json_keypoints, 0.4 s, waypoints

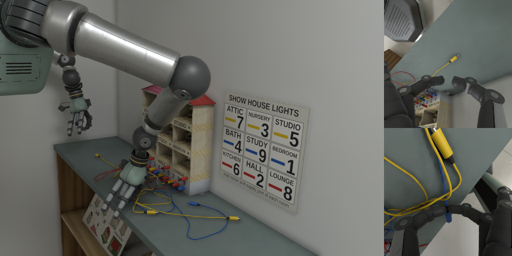R 342 -135 18, -14 22 -97, -91 -41 4, 3, tips 0 -12 129, 23 92 138, 0 8 130, -23 91 138. L 427 387 130, 16 -20 -96, 75 66 -1, 12, tips 0 16 129, 23 -102 129, 0 -14 131, -23 -103 129. Base. Camera -169 -1054 542, 62 74 -25, 77 -63 4
{"right": {"points": [358.4, -160.7, 133.6, 352.4, -130.1, 17.2, 331.9, -139.2, 18.1], "thumb": [0.0, -12.1, 129.0], "index": [23.0, 91.5, 138.0], "middle": [0.0, 8.1, 130.5], "ring": [-23.0, 90.7, 137.9]}, "left": {"points": [407.6, 412.1, 245.9, 439.2, 397.9, 129.9, 415.3, 377.1, 130.3], "thumb": [0.0, 15.8, 129.1], "index": [23.0, -102.3, 129.3], "middle": [0.0, -13.6, 131.0], "ring": [-23.0, -102.7, 129.1]}, "base": [0.0, 0.0, 0.000]}

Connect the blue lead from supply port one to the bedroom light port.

{"right": {"points": [359.3, -152.4, 134.2, 352.8, -122.2, 17.8, 334.4, -129.9, 18.6], "thumb": [0.0, -10.0, 127.7], "index": [23.0, 92.4, 137.2], "middle": [0.0, 4.9, 128.9], "ring": [-23.0, 91.4, 137.5]}, "left": {"points": [407.5, 412.2, 245.7, 439.3, 398.1, 129.8, 415.1, 377.2, 130.1], "thumb": [0.0, 16.2, 129.1], "index": [23.0, -102.1, 129.5], "middle": [0.0, -13.5, 130.9], "ring": [-23.0, -102.1, 129.0]}}
